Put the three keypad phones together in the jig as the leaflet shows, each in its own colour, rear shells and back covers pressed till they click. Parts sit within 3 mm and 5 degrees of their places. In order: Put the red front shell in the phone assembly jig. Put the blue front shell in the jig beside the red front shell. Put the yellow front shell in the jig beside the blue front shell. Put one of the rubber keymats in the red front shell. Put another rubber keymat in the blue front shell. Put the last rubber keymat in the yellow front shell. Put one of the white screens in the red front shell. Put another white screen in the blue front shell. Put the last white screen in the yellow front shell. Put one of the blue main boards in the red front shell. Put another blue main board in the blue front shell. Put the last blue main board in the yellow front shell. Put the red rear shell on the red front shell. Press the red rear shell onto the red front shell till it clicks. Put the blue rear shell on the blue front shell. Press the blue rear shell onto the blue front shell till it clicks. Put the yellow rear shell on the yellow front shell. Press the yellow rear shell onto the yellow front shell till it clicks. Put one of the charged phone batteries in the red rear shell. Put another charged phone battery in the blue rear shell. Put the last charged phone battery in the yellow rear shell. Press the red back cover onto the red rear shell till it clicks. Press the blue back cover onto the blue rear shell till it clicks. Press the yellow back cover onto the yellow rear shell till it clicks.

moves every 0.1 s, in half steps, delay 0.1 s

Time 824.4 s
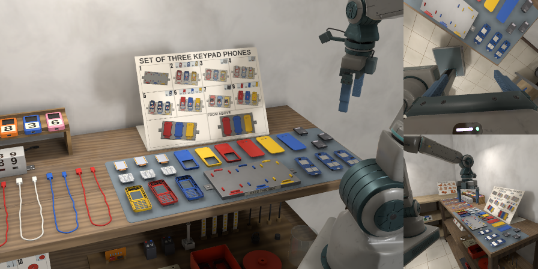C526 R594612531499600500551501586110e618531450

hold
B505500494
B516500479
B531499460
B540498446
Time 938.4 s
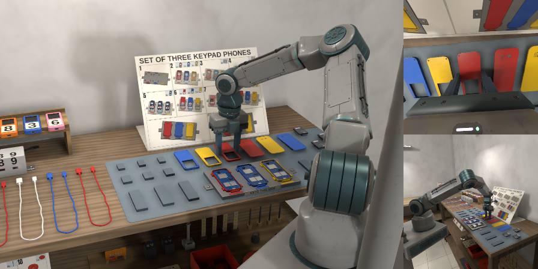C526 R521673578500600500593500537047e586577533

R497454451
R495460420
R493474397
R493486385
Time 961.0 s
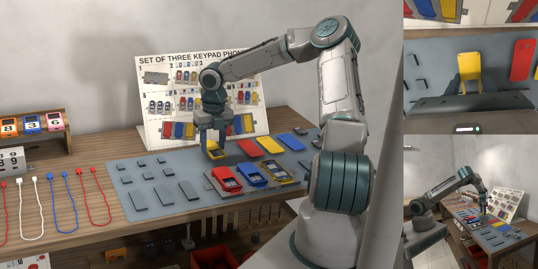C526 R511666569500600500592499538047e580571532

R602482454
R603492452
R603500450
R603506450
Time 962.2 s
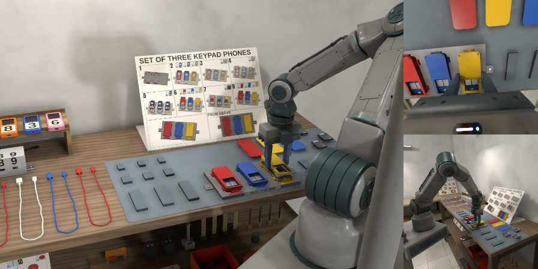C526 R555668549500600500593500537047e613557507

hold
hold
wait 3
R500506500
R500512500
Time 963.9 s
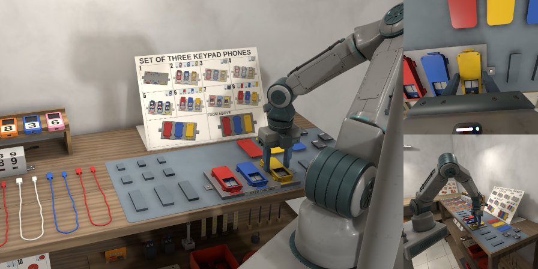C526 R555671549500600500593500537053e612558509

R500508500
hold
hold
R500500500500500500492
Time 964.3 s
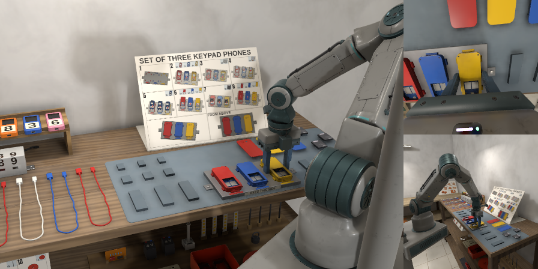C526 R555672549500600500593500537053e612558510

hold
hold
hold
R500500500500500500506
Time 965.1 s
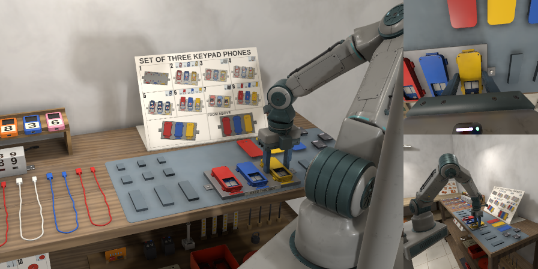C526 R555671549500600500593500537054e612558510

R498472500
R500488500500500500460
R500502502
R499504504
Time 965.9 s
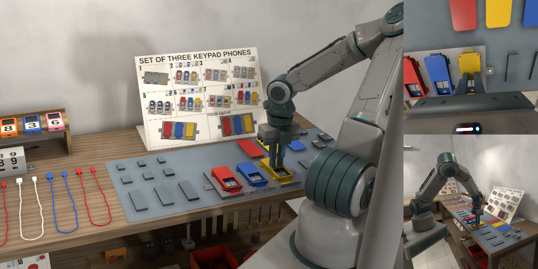C526 R555669549500600500593500537014e612557508

R500512498
R500514500
R500518500
R500522500
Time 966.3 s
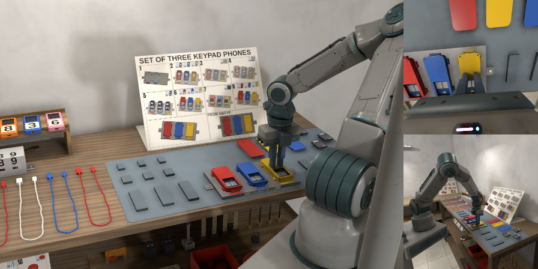C526 R554669549500600500593500537014e612557509

R500526498
R500528498
R500530498
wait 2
R500502498
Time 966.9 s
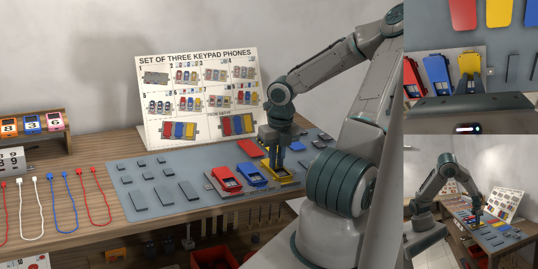C526 R554669549500600501593500537014e612558509

R504476501
R517462517
R534460535500500500530
R552476557
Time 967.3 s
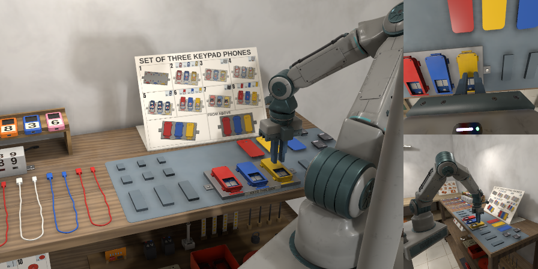C526 R556664551500600500593500537014e613556506

R564486569
R569492574
R571496575
R571500577
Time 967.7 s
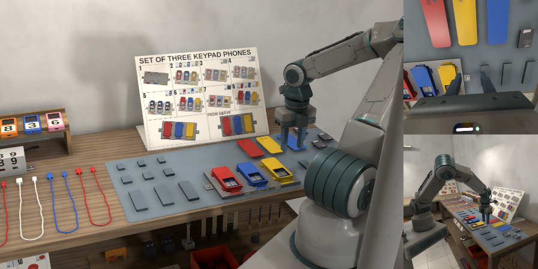C526 R569662565500600500593500537044e619560506

R571504575
R569506574
R567508574500498498500
R564512569
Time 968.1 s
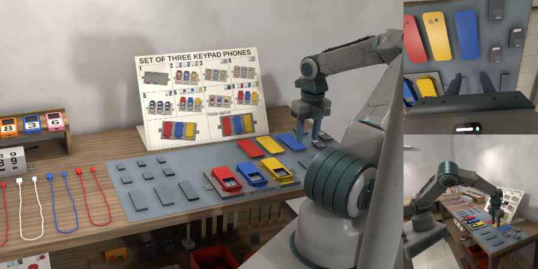C526 R583662580500600500593500537044e623568509

R557514564
R546516549
R534514537
R517512519
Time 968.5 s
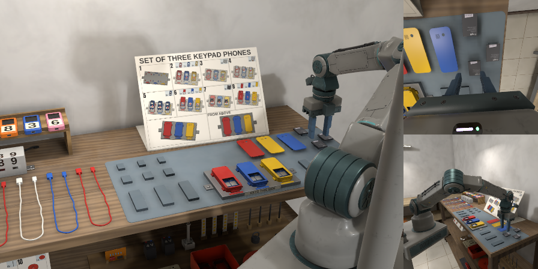C526 R594665592500600499593500538044e625577515

R507510507
hold
hold
hold
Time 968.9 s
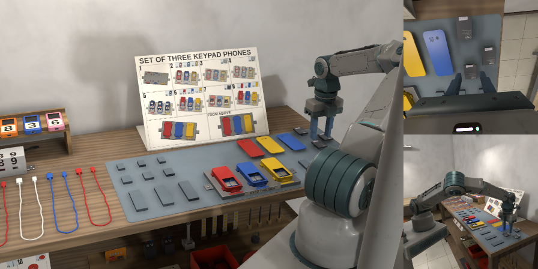C526 R595667594500600500593500538044e625579516

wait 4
R500516498
R500532498
R500536498
R500524500
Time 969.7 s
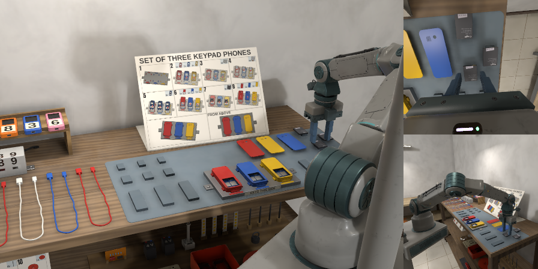C526 R595670594500600500593500538044e625580517

R498510500
R498504500
hold
hold
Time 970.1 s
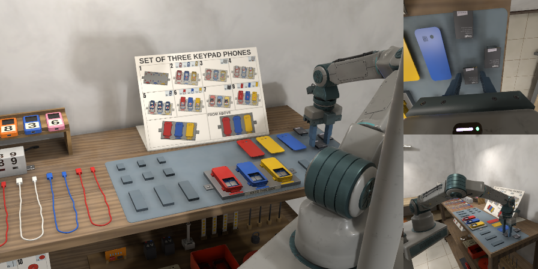C526 R595673594500600500593500538044e625582517

R500500500500502500488
hold
hold
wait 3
R500484500
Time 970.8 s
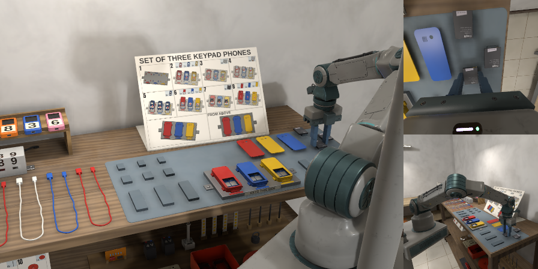C526 R595673594500600500593500537033e625582517

R498468498
R483458483502500500500
R462460464
R439466448
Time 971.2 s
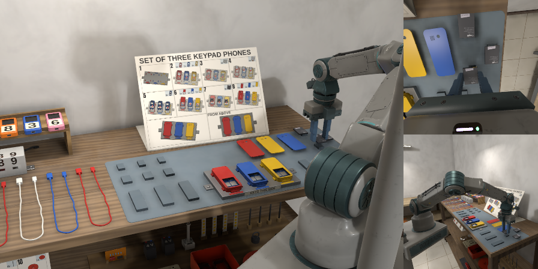C526 R593667591500600500593500537033e625579516

R424474437502500500500
R418484429502500498500
R416488425502500498500
R414490427
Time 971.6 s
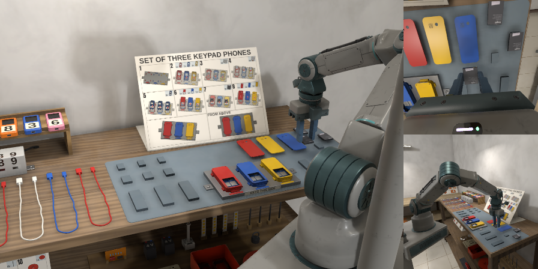C526 R581663580501600502593499537033e622568511

R416494427502500500500
R416496427
R414498427502500500500
R414500427
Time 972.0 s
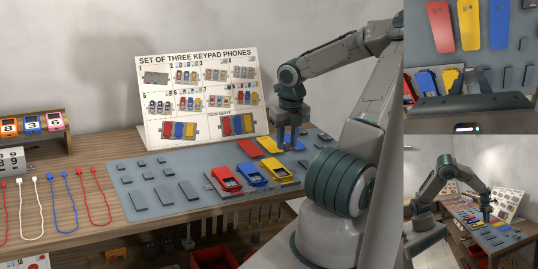C526 R562661564502600503593497537033e616560508

R416500427502500500500
R416502427
R416502427502500500500
R416506427
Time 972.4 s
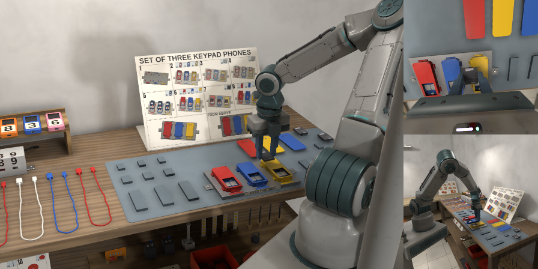C526 R545662549502600505593496537033e606553508

R416508427502500498500
R421510432
R428510438
R442510450
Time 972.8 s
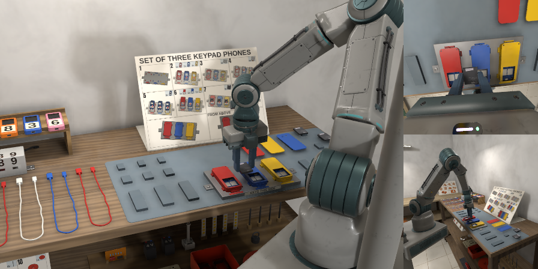C526 R529663534503600506593495537033e593548510

R458510464
R477510481502500500500
R491510492
hold
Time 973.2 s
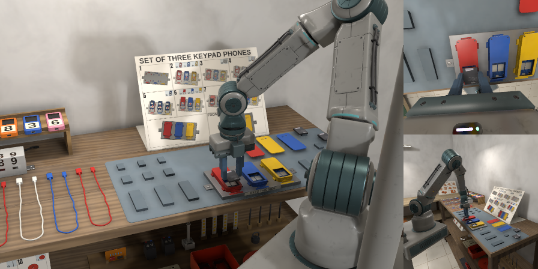C526 R522665528503600507593494536033e585548512

hold
hold
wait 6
R500506500500498500500
R500512500
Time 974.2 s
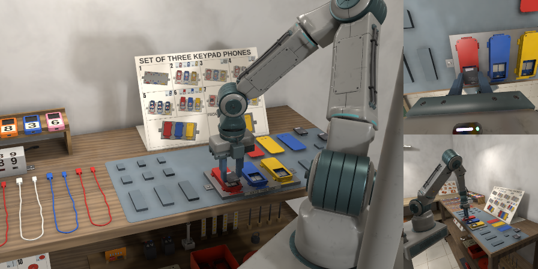C526 R522666528503600507593495536033e584548512

R500516500
R500514500
R499508496
R498502491
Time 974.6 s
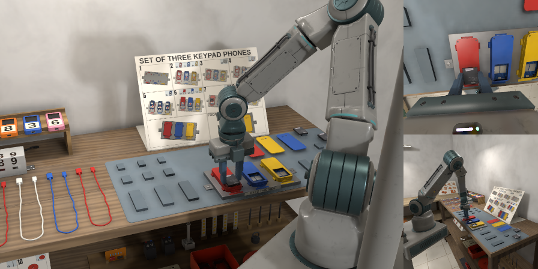C526 R522669528503600507593495537033e583550514

R498502491495500503500
R499504496491500504500
R500504500489500504500
R500502500489500504500
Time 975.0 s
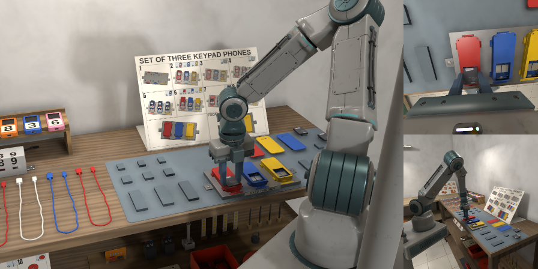C526 R521669527502600505593497537033e585550515

hold
hold
hold
hold
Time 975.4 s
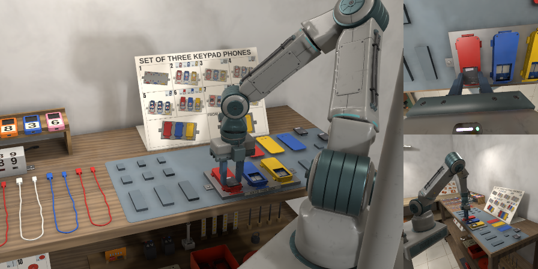C526 R521669527500600500593500537033e587553516

R500500500500500500508
hold
hold
hold
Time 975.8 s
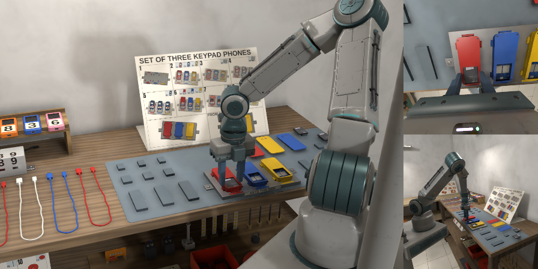C526 R521669527500600500593500537041e587553516

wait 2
R500484500
R502470502
R516466521
R534474547
R551482573
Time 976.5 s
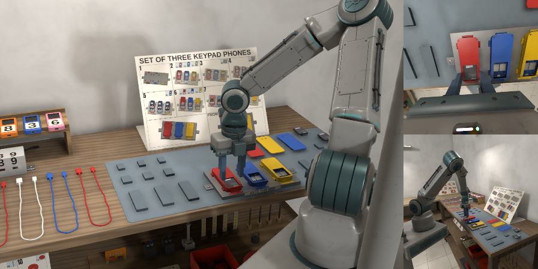C526 R522665527500600500593500537041e590551514

R560488583
R565494588500502498500
R565496590
R564498591
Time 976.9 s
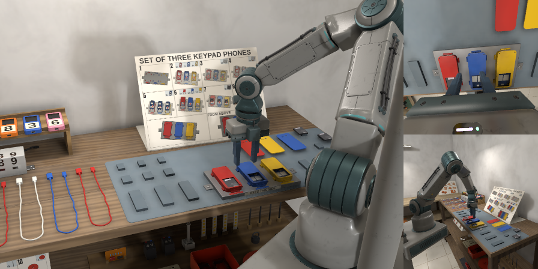C526 R533662544500600500593500537041e600554513

R564498591500502500500
R566500590
R565500590
R565502590
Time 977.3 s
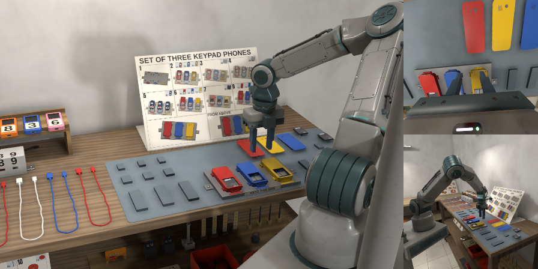C526 R544661560500600500593500536041e607561515

R565502590
R565504590
R563504589500502498500
R562506591
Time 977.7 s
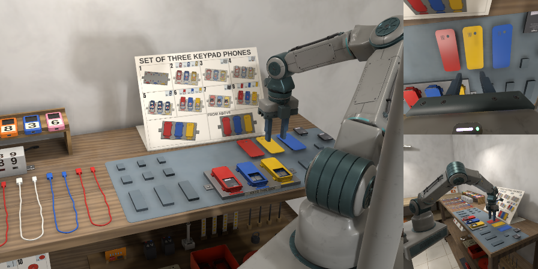C526 R559662581500600499593501536041e612569519

R562506591502502500500
R565506590502502500500
R563508587
R558510582
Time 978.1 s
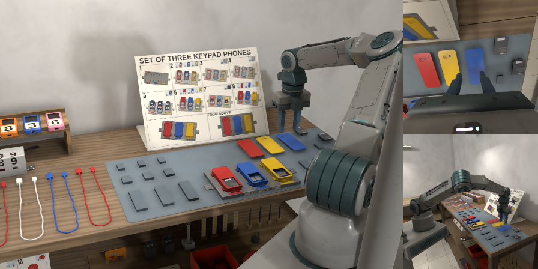C526 R570663597499600500594501535041e612579525

R553512575
R541510561
R530510544
R516508525
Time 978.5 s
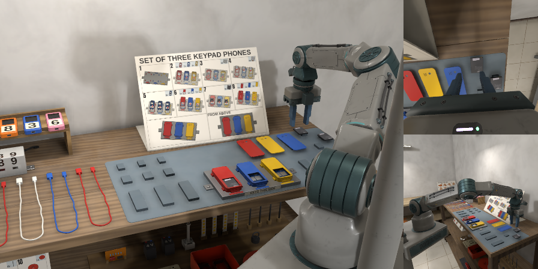C526 R582665614499600500594501534041e608590532

R506508509
hold
R498502500500502500500
R500500500
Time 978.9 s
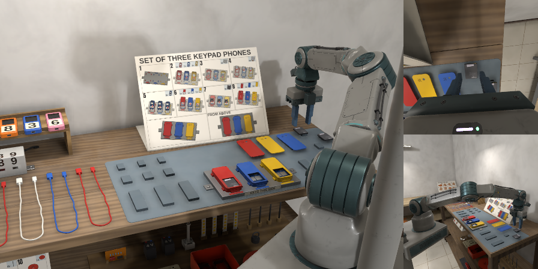C526 R584667617500600500594500535041e606593533

hold
hold
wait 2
R500514500
R502530500500502498500
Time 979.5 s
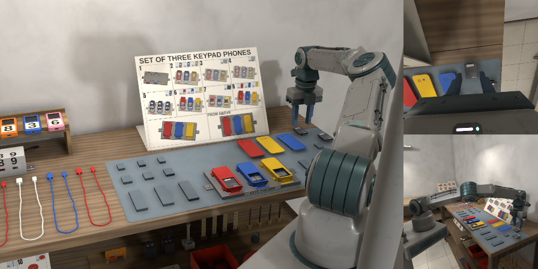C526 R584667617500600500594500534041e606593533

R502534500
R502524500
R500512498
hold
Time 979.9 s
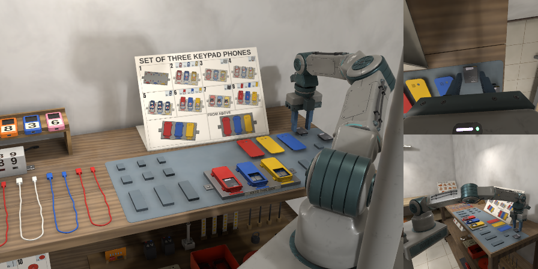C526 R584672618500600500594500533041e606595534

R500500500
hold
R500500500500500502490
hold
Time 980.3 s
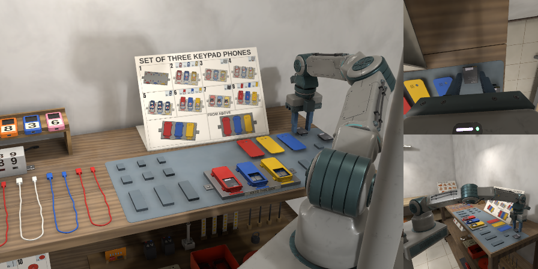C526 R585673618500600500594500533040e606596534

hold
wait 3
R500484500
R499470496
R490458480502500498500
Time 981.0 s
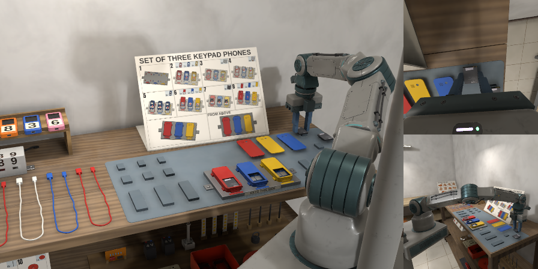C526 R585672617500600500594500533033e607596534

R477460459
R463464436
R454474420502498500500
R448482409
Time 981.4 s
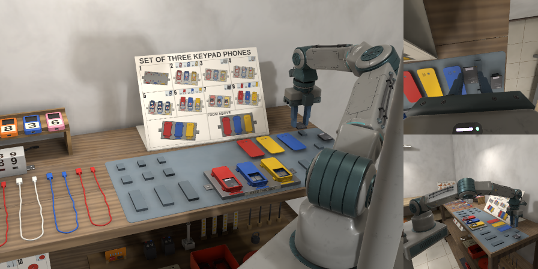C526 R581665610501600501594499533033e610586529

R448488407502498500500
R446490406
R448494407500498498500
R448496407e493442464
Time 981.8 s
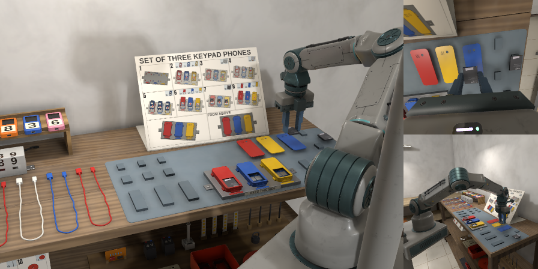C526 R571662592501600503594498534033e615573520

R446498406502498500500e488444465
R446498406e488450467
R448500407502498500500e485456471
R448502409e480458476
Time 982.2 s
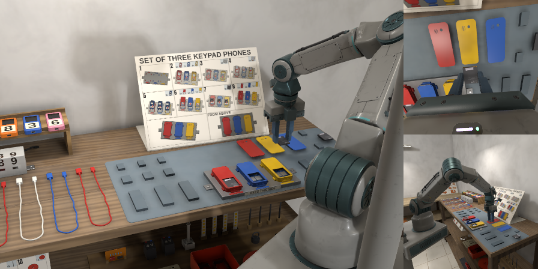C526 R560661573502600504594497535033e613562513

R446504408502498498500e476460477
R446506406e471462480
R448508407
R451508413500500500500
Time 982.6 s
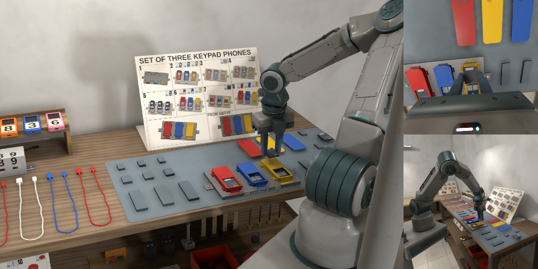C526 R550662554503600506593495536033e608554508

R456510422502498500500
R465512438
R474512454
R486510475
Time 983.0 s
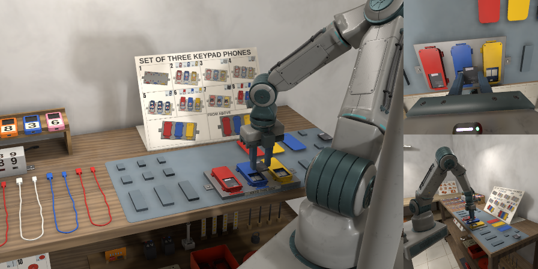C526 R541664538503600507593495537033e600548506

R494508491
R498506500
hold
hold
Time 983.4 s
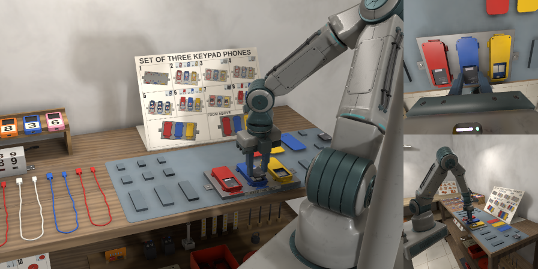C526 R539666535503600507593495537033e598548507

hold
hold
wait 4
R502506500
R502510500500498500500
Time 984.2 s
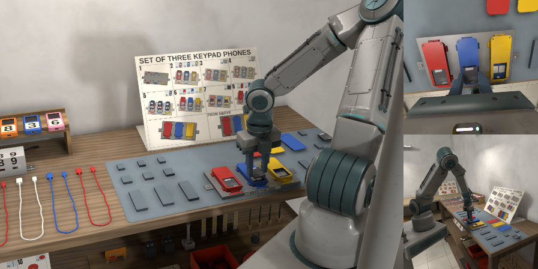C526 R539666535503600507593495537033e599548507

R500514500
R500512498
R497508493
R496504491
